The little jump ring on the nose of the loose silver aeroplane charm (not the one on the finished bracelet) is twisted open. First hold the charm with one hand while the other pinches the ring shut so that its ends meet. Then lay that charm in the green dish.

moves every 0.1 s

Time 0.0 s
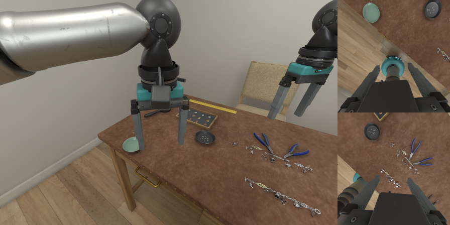C533 R587558334500600500599500517080e606512271 L497561310500600500598500518080e434511288

R500500500500500500460
R499503501500502500460
R498507504501505500460
R497514509502511499465
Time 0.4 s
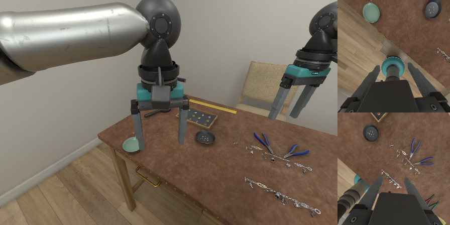C533 R586560335501600501599499511057e606513271 L497561310500600500598500518080e434511288

R495522513502518498500e497507509
R492530517503524498500e496511512
R491535521504528498500e494511514
R491537522505530498500e491507517
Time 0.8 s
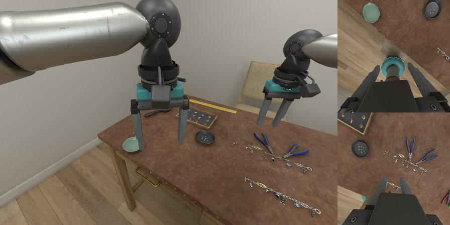C533 R583574343505600504596496474036e604516277 L497561310500600500598500518080e434511288

R491538522505531498500e489508519
R491538522505531498500e488511519
R491538522505531498500
R490537522505530498500
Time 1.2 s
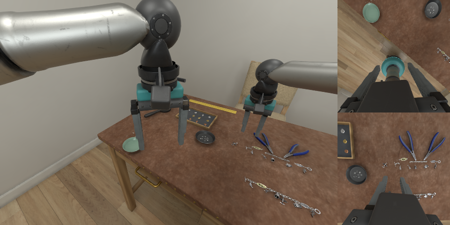C533 R579591353512599507574496433036e598520285 L497561310500600500598500518080e434511288

R490537521504530498500
R492535520504529498500
R493531518504526498500
R494523513504519499500
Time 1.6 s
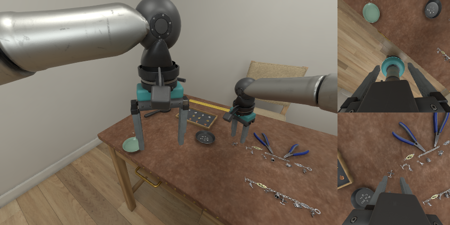C533 R576605361518598506542498409036e588526296 L497561310500600500598500518080e434511288

R496514508503512499500
R498507504501506500500
R499502502500502500500
hold
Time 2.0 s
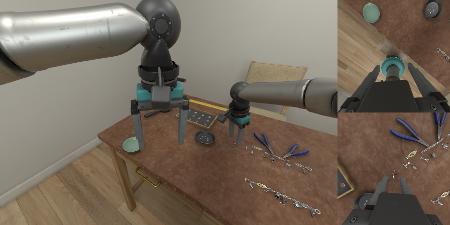C533 R575608363519598506534500406036e585528298 L497561310500600500598500518080e434511288

hold
hold
R500505500500501500473
R500510500e497503502
R500512501500501500500e495502503
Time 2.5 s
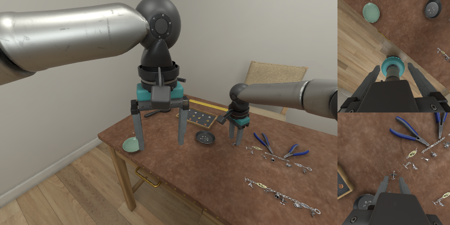C533 R575610362519598506533500406025e584529299 L497561310500600500598500518080e434511288

R500511501
R500508500
R501505500
hold
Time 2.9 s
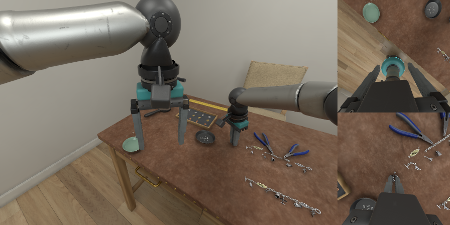C533 R575613363519598506533500405007e583530300 L497561310500600500598500518080e434511288

R500501500
hold
hold
R500500500500501500493
hold
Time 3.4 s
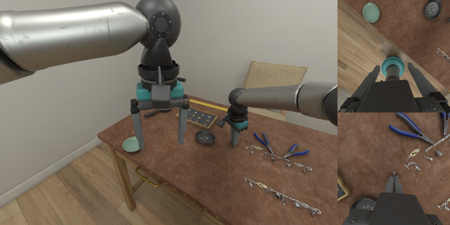C533 R575614363519598506532500405001e583530300 L497561310500600500598500518080e434511288

hold
hold
R499499500
R499496500
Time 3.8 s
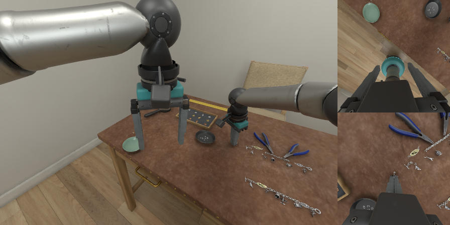C533 R575613363519598506532500405000e583530300 L497561310500600500598500518080e434511288

R498492499
R497488498
R496486499
R497491499
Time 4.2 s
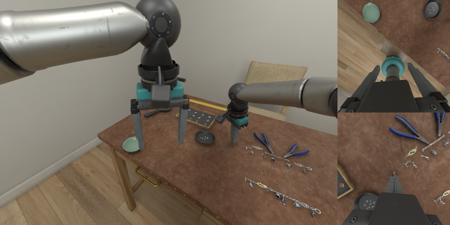C533 R574608362519598506532500405000e584528299 L497561310500600500598500518080e434511288

R498497500
hold
hold
R500500500
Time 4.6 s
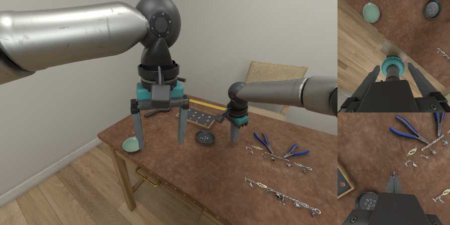C533 R573608362519598506532500405000e584527299 L497561310500600500598500518080e434511288

hold
hold
hold
hold
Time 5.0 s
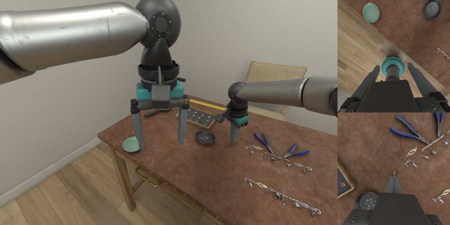C533 R573608362519598506532500405000e584527299 L497561310500600500598500518080e434511288

hold
hold
hold
hold
